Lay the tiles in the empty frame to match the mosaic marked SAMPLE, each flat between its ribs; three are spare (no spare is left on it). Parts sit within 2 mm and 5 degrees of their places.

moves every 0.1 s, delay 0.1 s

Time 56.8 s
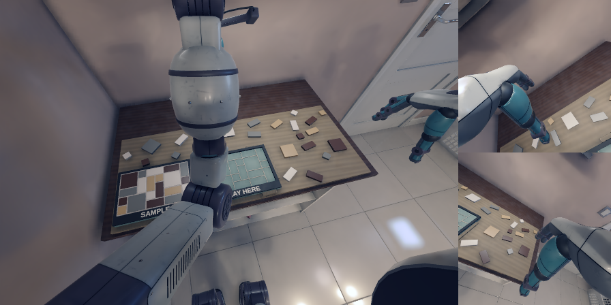C557 R612594326500600501485499599119t521486652i530630654m506630655e647613219 L488583378500600500515500401119t521514652i530370654m506370654e485621289

hold
B499499501
B496496503
B492491507
B488486511
B484482515
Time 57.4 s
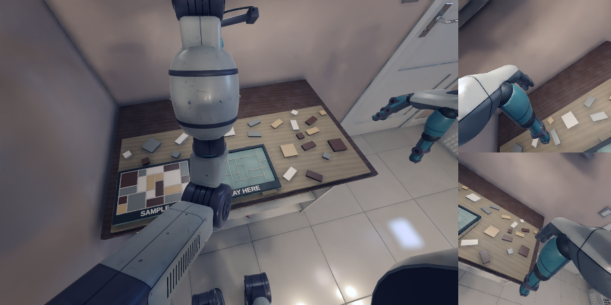C557 R613594326500600501485499599119t521486652i530630654m506630655e647613218 L488583378500600500515500401119t521514652i530370654m506370654e485621288

B481478518
B478474521
B475470524
B471467526
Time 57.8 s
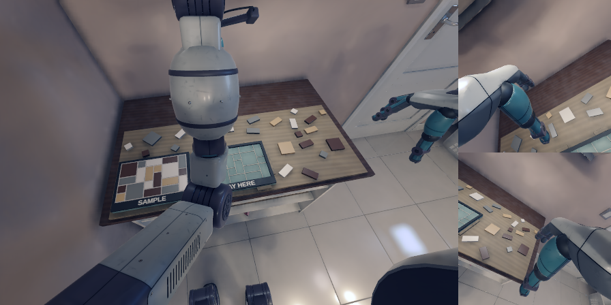C557 R613594326500600501485499599119t521486652i530630654m506630655e647613219 L488583378500600500515500401119t521514652i530370654m506370654e485621289

B469464528
B467462530
B466460532
B465459533
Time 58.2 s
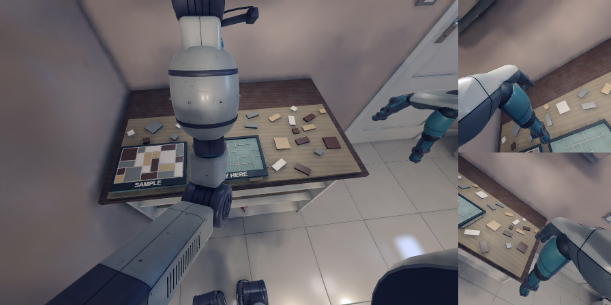C557 R612594326500600501485499599119t521486652i530630654m506630655e647613219 L488583378500600500515500401119t521514652i530370654m506370654e485621289

B465458534
B465457534
B465457534
B465459533
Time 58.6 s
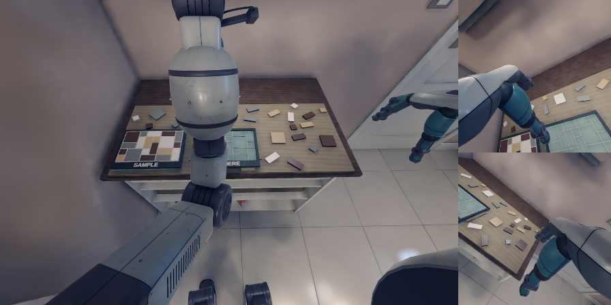C557 R612594326500600501485499599119t521486652i530630654m506630655e647613219 L488583378500600500515500401119t521514652i530370654m506370654e485621289

B466460531
B467462530
B470465528
B472468526
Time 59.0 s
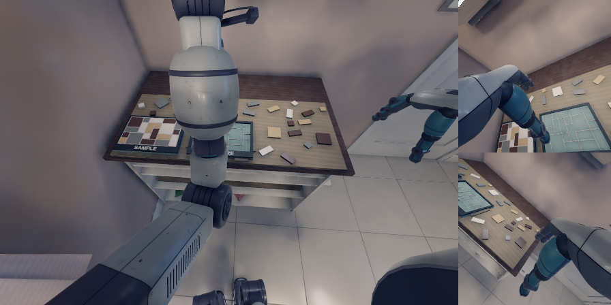C557 R612594326500600501485499599119t521486652i530630654m506630655e647613219 L488583378500600500515500401119t521514652i530370654m506370654e485621289

B475471523
B478474521
B481478518
B485482514
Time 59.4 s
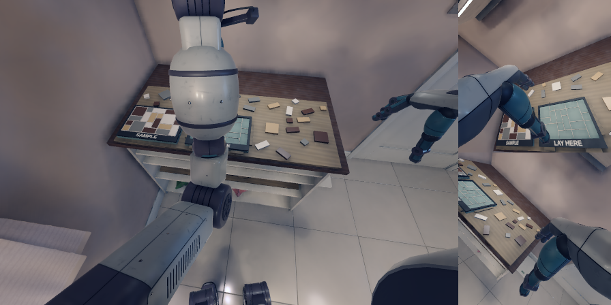C557 R612595326500600501485499599119t521486652i530630654m506630655e647613219 L488583378500600500515500401119t521514652i530370654m506370654e484621289

B489487510
B493492507
hold
hold
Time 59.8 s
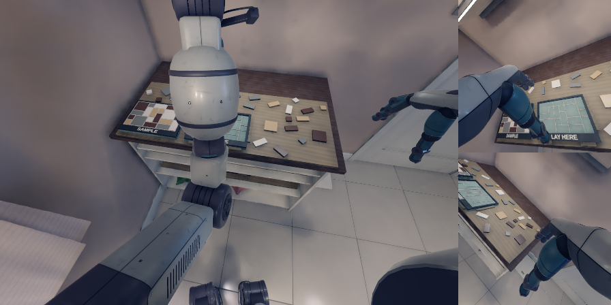C557 R612595326500600501485499599119t521486652i530630654m506630655e646613219 L488583378500600500515500401119t521514652i530370654m506370654e484621289

hold
hold
hold
hold
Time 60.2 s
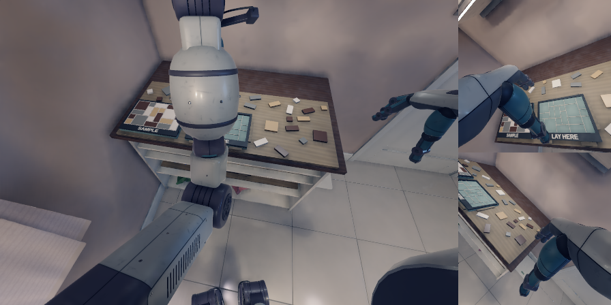C557 R613594326500600501485499599119t521486652i530630654m506630655e647613218 L488583378500600500515500401119t521514652i530370654m506370654e485621289

Lm500501500
Li498500500m500515501
Li495500500m500552485
Li493500499m502570456
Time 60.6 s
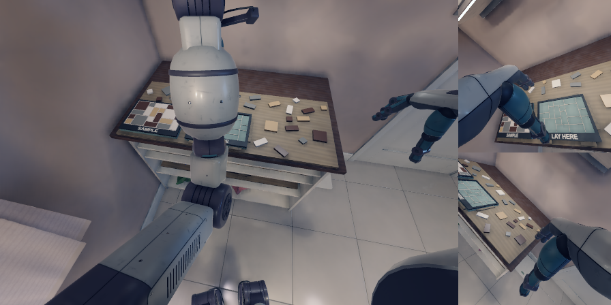C557 R612594326500600501485499599119t521486652i530630654m506630655e647613219 L488583378500600500515500401119t521514652i530370654m506373655e485621289

Li494500499m503557445
Lm503526458
Lm501506481
Lm500502492
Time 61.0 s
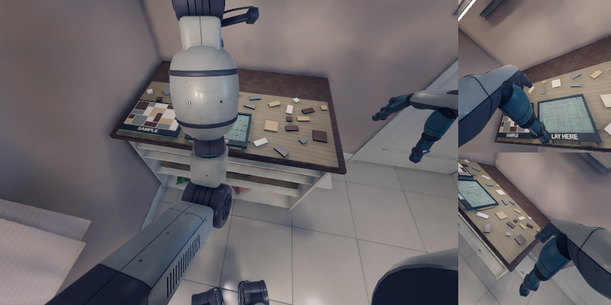C557 R612595326500600501485499599119t521486652i530630654m506630655e647613219 L488583378500600500515500401086t521514652i522371653m508445603e485621289

Lm500500494
hold
hold
hold
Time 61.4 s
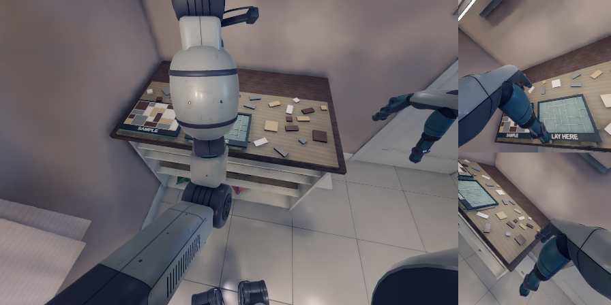C557 R612595326500600501485499599119t521486652i530630654m506630655e647613219 L488583378500600500515500401085t521514652i522371653m509446593e485621289

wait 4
L495503503500497500500t500498500i499509502e491502502
L489507507500493500500t500495501i499512502e481504504
L479513514500488500500t500492501i500514501e466506506
L472517520500485500500t500491501i500512500e455506508
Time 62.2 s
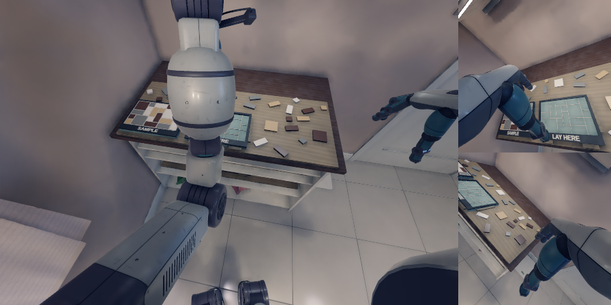C557 R612594326500600501485499599119t521486652i530630654m506630655e647613219 L485585380500600500521500402077t522510652i521380654m509446593e481622290

L465522525500483500500t500489500i500511500e444505510
L463524526500483500500t500489500i500511498e439502510
L462523526501483500500t500489500i501511493e437498509
L463522526501483499500t500489500i502511487e438494508
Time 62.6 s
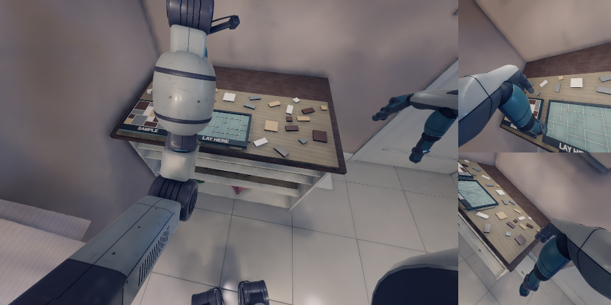C557 R612594326500600501485499599119t521486652i530630654m506630655e647613218 L472593389499600499543500410056t522497653i522395653m509446593e461623293

L462524526501483499500t500490497i503509484e451493506
L462524526501483499500t501489490i502509488e472494504
L463524526501483500500t502489483i502508493e488496503
L464523526501483500500t502491483i500504498e495496504
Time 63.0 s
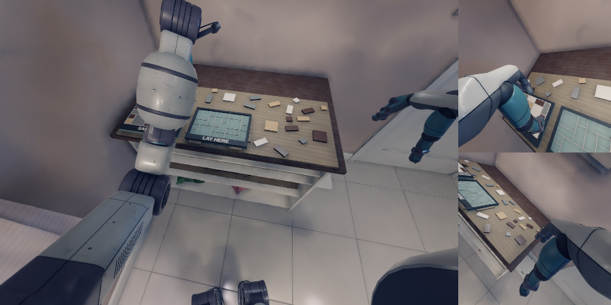C557 R613595326500600501485499599119t521486652i530630654m506630655e647613218 L457603400500600500564500423036t523483648i525409636m509446593e441621296

L464523526501483500500t501492489i500503500e496494506
L463524526501483500500t500496495i500502500
L462524527501483501500t500497499
L462524526500483501500
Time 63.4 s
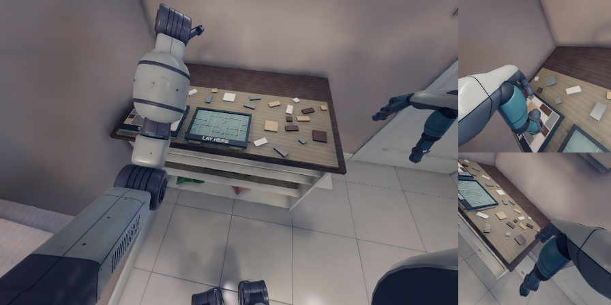C557 R612594326500600501485499599119t521486652i530630654m506630655e647613219 L442612411500600500580499440024t524474633i525413635m509446593e439618299

L463523526501483501500t500498500
L464524526501483500500t500499500i500501500
L464524526501483500500t500497499i500503499m500500498
L464525526501483501500t500498500i500499500m499500500
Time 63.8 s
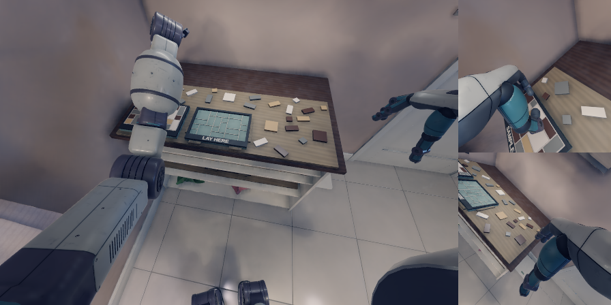C557 R612595326500600501485499599119t521486652i530630654m506630655e647613219 L427622421501600499592499461022t524472633i525414635m509446593e438612304

L468530524501483501500i500499500m500500501
L473536521501483501500m500500501
L482540515501483500500e497474517
L488541510501484501500e496474516
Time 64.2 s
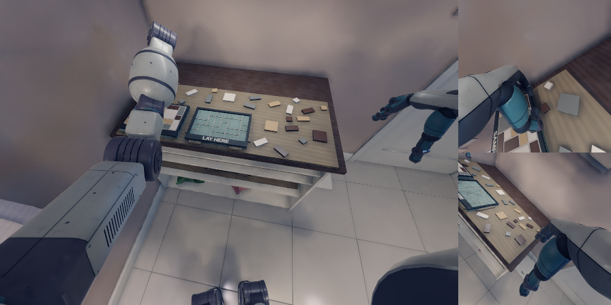C557 R612595326500600501485499599119t521486652i530630654m506630655e647613218 L414635431500600500599500485020t524470633i525414635m508446593e438602311

L494533505501486501500e498477512
L499522502501490500500e500483509
L502509500e500492506
L501503499500498500500e499498502
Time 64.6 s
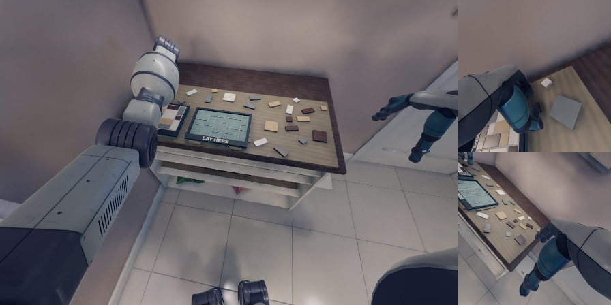C557 R612595326500600501485499599119t521486652i530630654m506630655e647613218 L411646432500600500600500502020t524470633i525414635m508446593e437592317

hold
hold
hold
hold
L498506495500502500500
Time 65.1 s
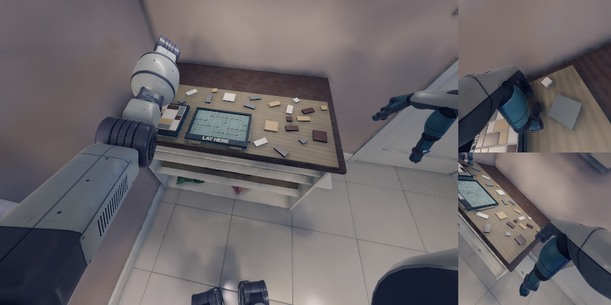C557 R612594326500600501485499599119t521486652i530630654m506630655e647613218 L411647432500600500600500503020t524470633i525414635m508446593e437591317

L496512491500503500500
L496517491
L498512497
L500507500
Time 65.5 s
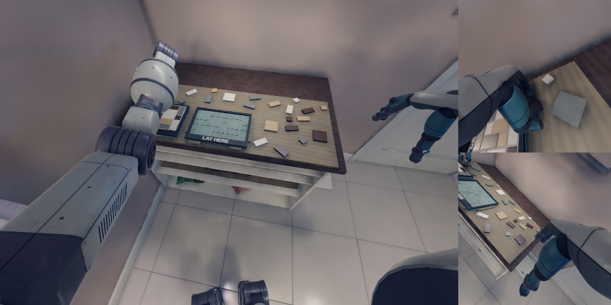C557 R612594326500600501485499599119t521486652i530630654m506630655e647613219 L410650430500600500600500501020t524470633i525414635m508446593e435597314

hold
hold
hold
L500504500
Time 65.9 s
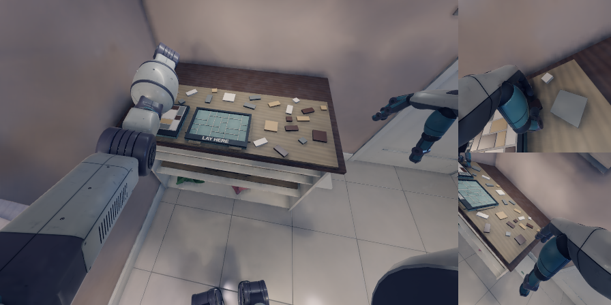C557 R612595326500600501485499599119t521486652i530630654m506630655e647613219 L410651430500600500600500501020t524470632i525414635m508446593e435597314

L500506500
L500508500
L500500500t501502502
L499500500
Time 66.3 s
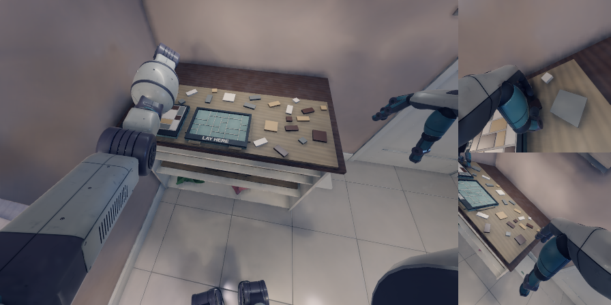C557 R612595326500600501485499599119t521486652i530630654m506630655e647613219 L410652430500600500600500501019t524469632i525414635m508446593e435597314

hold
Lt501501502
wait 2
Lt500501501
hold
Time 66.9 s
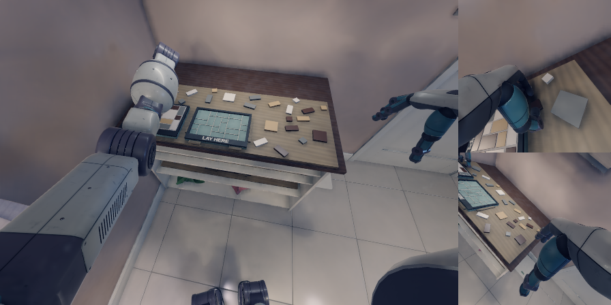C557 R612594326500600501485499599119t521486652i530630654m506630655e647613219 L410651430500600500600500501020t524470634i525414635m508446593e435597314

hold
hold
L500503500
L500506500
L500508500
L500500500
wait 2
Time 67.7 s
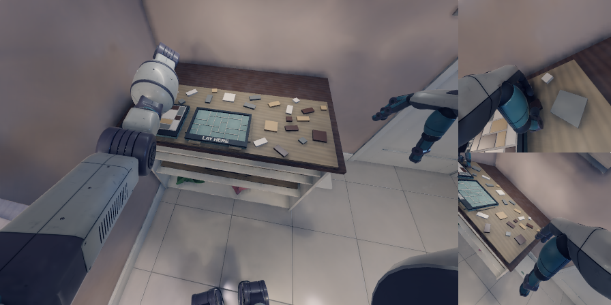C557 R612595326500600501485499599119t521486652i530630654m506630655e647613219 L410651430500600500600500501020t524470633i525414635m508446593e435597314

Lt500501500
hold
hold
L501499501t500500499
L502497502
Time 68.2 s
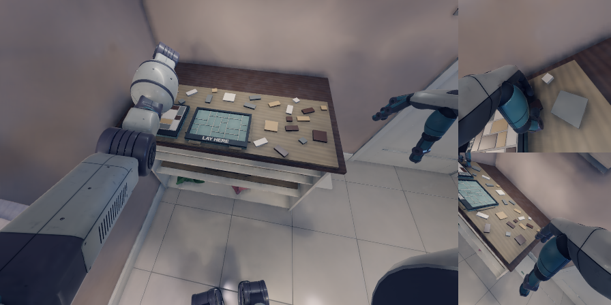C557 R612594326500600501485499599119t521486652i530630654m506630655e647613219 L410651430500600500600500501021t524471634i525414635m508446593e435597314

L504496503
L506497503t500498500i500502500
L505501502t499500500i500501500
L502504501t500498500i500502500m500500499
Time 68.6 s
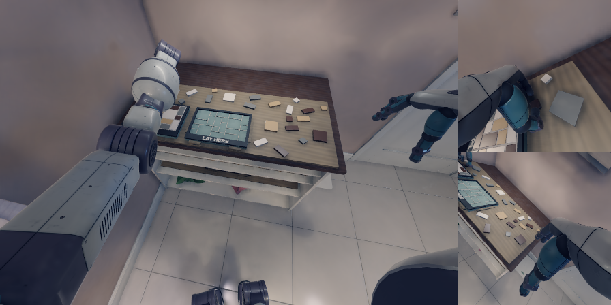C557 R612594326500600501485499599119t521486652i530630654m506630655e647613219 L412650431500600500600500501020t524470633i525414635m508446593e436595315

L499505500t500499500m500501500
L499505500t500496500i500503500m500501500
L500504500t500496500i501505500m500500501
L500503500t500496500
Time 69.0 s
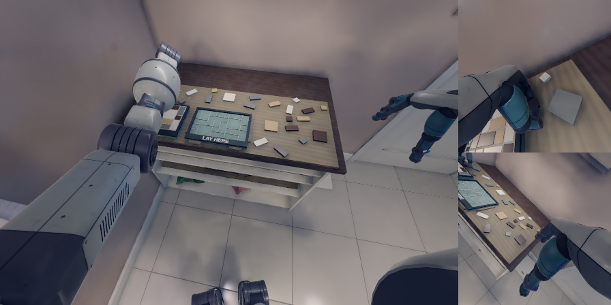C557 R612594326500600501485499599119t521486652i530630654m506630655e647613219 L412652431500600500600500501016t524468633i526417635m508446593e437595315

Lt500497500i501505500m500499500
Li500505500
Lt500498500
Lt499500500i500501500
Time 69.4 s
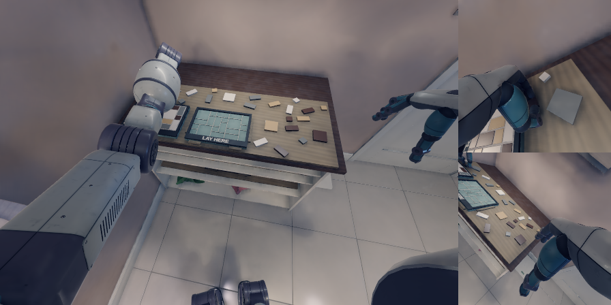C557 R612594326500600501485499599119t521486652i530630654m506630655e647613219 L412652431500600500600500501010t524465633i526422635m508445593e437595315

Lt500499499i500502499m500500499
Lt501497498i501504498m500500496
Lt501494497i501506497
L500497500m500500496
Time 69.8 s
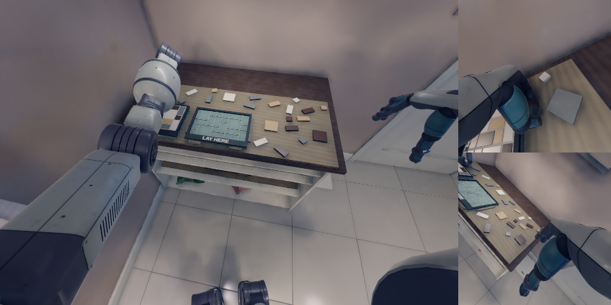C557 R612594326500600501485499599119t521486652i530630654m506630655e647613219 L412652431500600500600500501010t524465633i526423635m508445591e437595315

L500492500t500493498i501508497m500500496
L503482498500505500500m500500496
L508473493500513500500m500500496
L516473484499521500500i501507497m500500496
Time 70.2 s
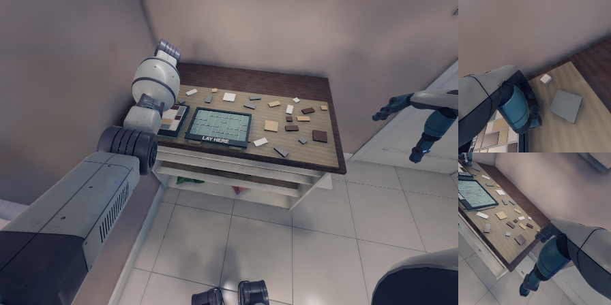C557 R612594326500600501485499599119t521486652i530630654m506630655e647613218 L413647430500600500600500496010t524465634i526423635m508445586e436596314

L526480476500527500500
L533490469500531500500m500500496
L536497467499532500500e481544459
L535499467499532499500e480536462
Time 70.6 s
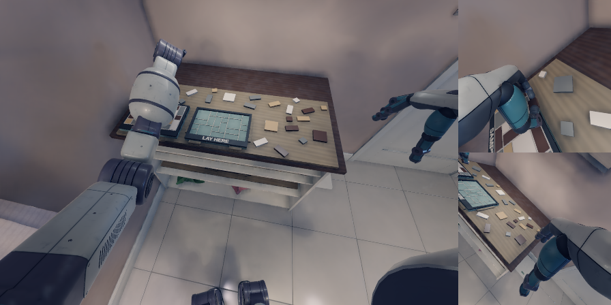C557 R612594326500600501485499599119t521486652i530630654m506630655e647613219 L423640420499600500592501460010t524465634i526423635m509445581e430614301

L535500468499532499500m500499498e478529464
L536500467499532499500e468520467
L536500467499532499500e465514470
L536500467499532498500e470512471
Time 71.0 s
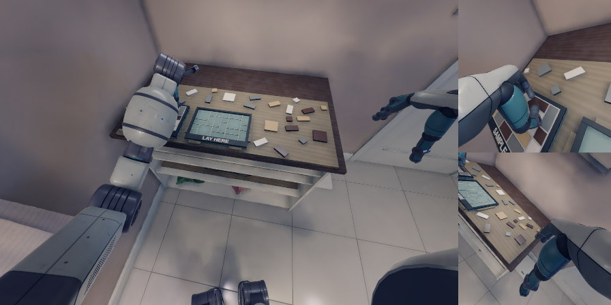C557 R612594326500600501485499599119t521486652i530630654m506630655e647613219 L437640407498600500566501425011t524465634i526423635m509444579e421626287

L536500467499532498500
L536500468499532498500
L536501467499532499500
L535503468500532499500
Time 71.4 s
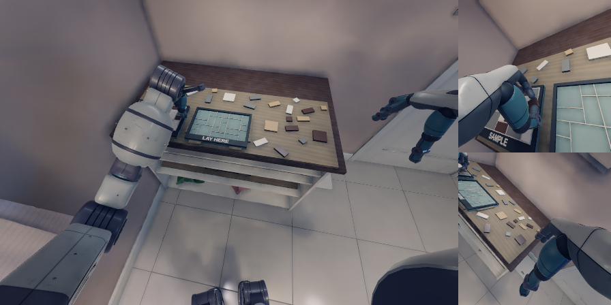C557 R612595326500600501485499599119t521486652i530630654m506630655e647613219 L451640394499600500528500404011t524465634i526423635m509444579e410631276

L533506470500532498500
L526511477499529498500
L516512486499523498500
L506510494499515499500
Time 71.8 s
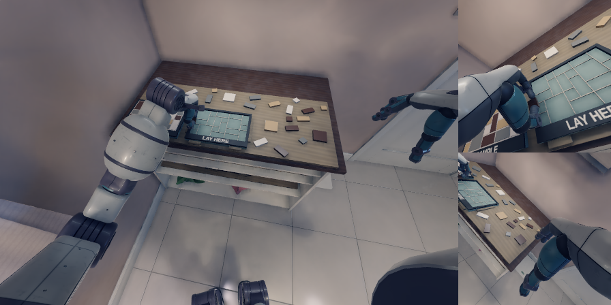C557 R612594326500600501485499599119t521486652i530630654m506630655e647613219 L463643384499600500487500401011t524465634i526423635m509444579e404633268

hold
hold
L500500501
L500500500500500499500
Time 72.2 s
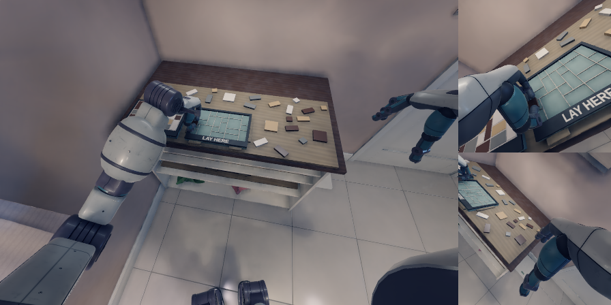C557 R612595326500600501485499599119t521486652i530630654m506630655e647613218 L464645382499600500478500403011t524465634i526423635m509444579e401632267

L500500500
hold
hold
L501501501
L502502502
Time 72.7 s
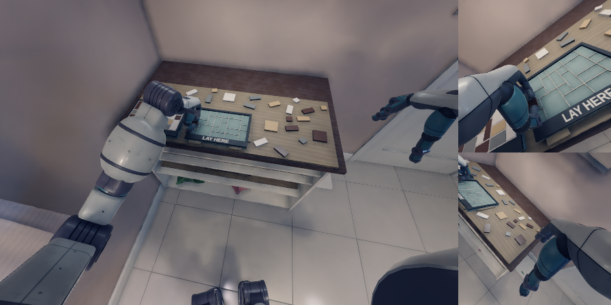C557 R612595326500600501485499599119t521486652i530630654m506630655e647613219 L464645382500600500477500403011t524465634i526423635m509444579e401633267

L501506502
L500508501
L500509500
L500506500t501494497i501505498
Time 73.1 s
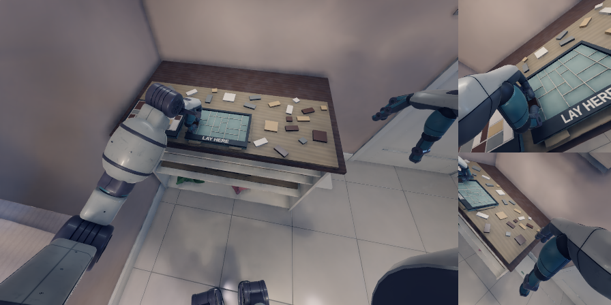C557 R612595326500600501485499599119t521486652i530630654m506630655e647613218 L464647383500600500477500403011t524465634i526423635m509444579e402633266

L500504500t500498499i500502499
L500502500t500501500i500499500
hold
L500500500t500502500i500499500
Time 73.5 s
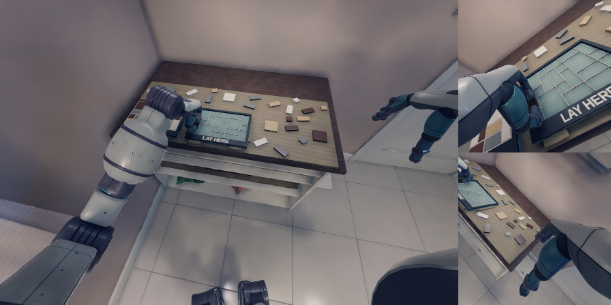C557 R612595326500600501485499599119t521486652i530630654m506630655e647613219 L464649383500600500478500403011t524465634i526423635m509444579e402633266

L500495500t500502500i499497500m500501502
L500491500t500503500i499494500m500501507
L500492500t500501500m500502509
Lm500501509
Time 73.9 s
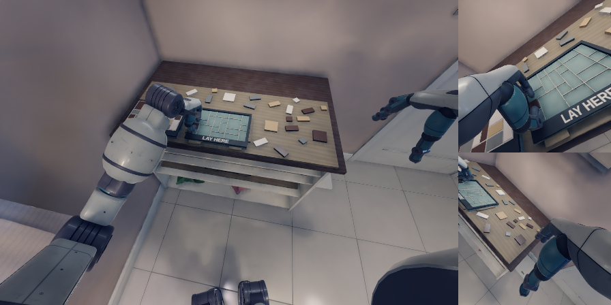C557 R612595326500600501485499599119t521486652i530630654m506630655e647613219 L464647383500600500478500403015t524468634i526419635m509445583e402633266

Lm500500507
Lm500499505
hold
L499496501
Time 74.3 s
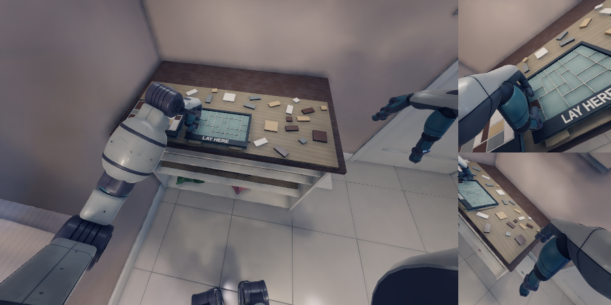C557 R612595326500600501485499599119t521486652i530630654m506630655e647613219 L464646383500600500478500403016t524468634i525417635m509446592e402633267

L499490502m500500501
L494485510500497500500t501503500i500497500
L485485524500493500500t500506500i499493500e501489519
L475489537500488500500t500509502i499490502e503486524
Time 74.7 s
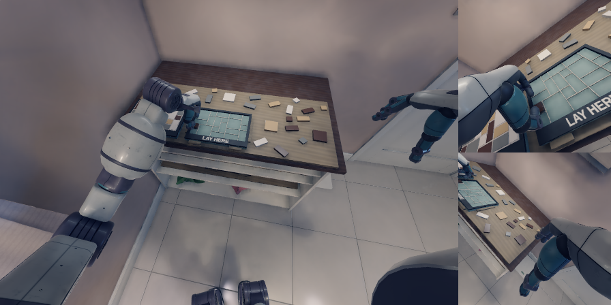C557 R612594326500600501485499599119t521486652i530630654m506630655e647613219 L463642386500600500480500402018t524469634i525415635m508446593e402632269

L470495545500485500500t499508503i498492503
L470499547500483500500
L469500548500483501500
L469500548501482501500t500501500
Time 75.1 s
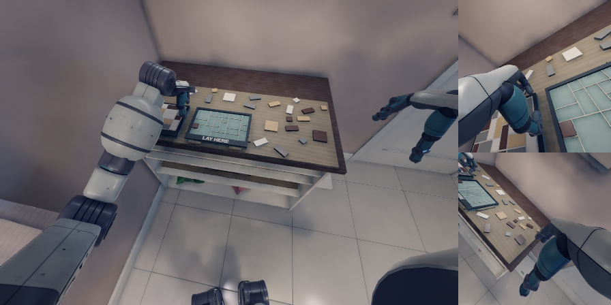C557 R612594326500600501485499599119t521486652i530630654m506630655e647613218 L451640403501600499501499400031t523478636i524406638m508446593e405626278

L469500548501482501500
L469501548501482501500
L469500548501483501500
L469501548501483501500
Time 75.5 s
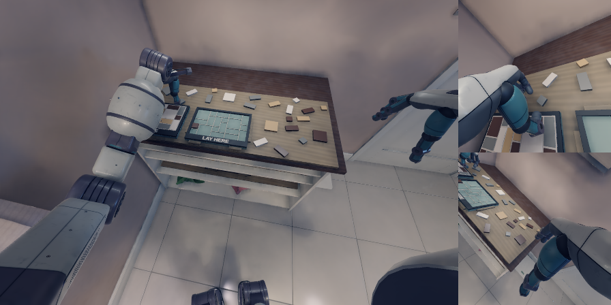C557 R612594326500600501485499599119t521486652i530630654m506630655e647613219 L439640423501600498525498403032t523478636i524406638m508446593e411619291

L469501548501483501500e515467534
L470504546502482501500
L472510543502482501500
L479516532501484501500
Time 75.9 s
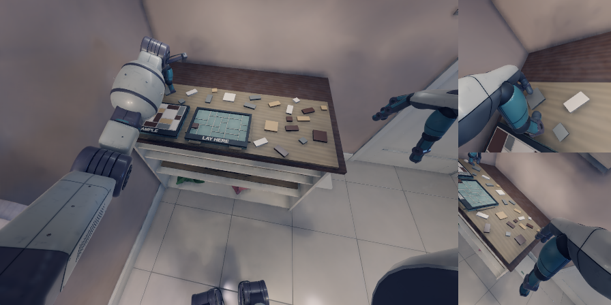C557 R612594326500600501485499599119t521486652i530630654m506630655e647613219 L427641441501600499547498412032t523478636i524406638m508446593e418606304

L489517519501488501500
L496514507501492501500
hold
L500502500
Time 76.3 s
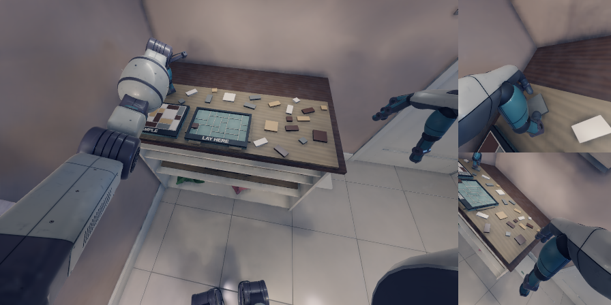C557 R612594326500600501485499599119t521486652i530630654m506630655e647613218 L422647448501600499560498420032t523478636i524406638m508446593e425596312

L501501500501500501500
hold
hold
L500500500
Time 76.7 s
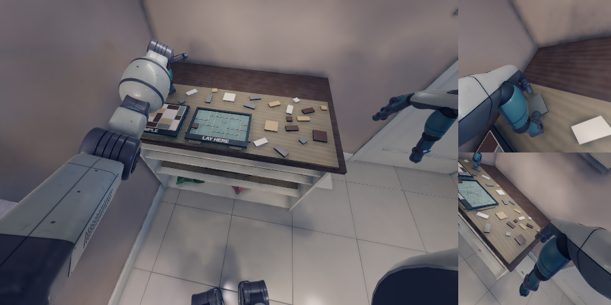C557 R612594326500600501485499599119t521486652i530630654m506630655e647613218 L422647448500600500560500420032t523478636i524406638m508446593e425597312

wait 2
L500506500
L500511500
L500513500
L499509500
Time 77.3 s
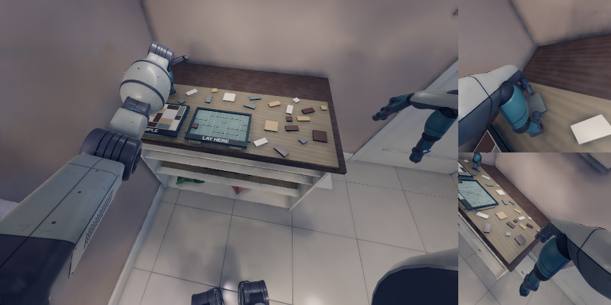C557 R612594326500600501485499599119t521486652i530630654m506630655e647613219 L422650448500600500560500420032t523478636i524406638m508446593e426597312

L500505500
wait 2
Lt500498500i500501500
Lt501495499i501504499m500500498
Lm500500496
hold
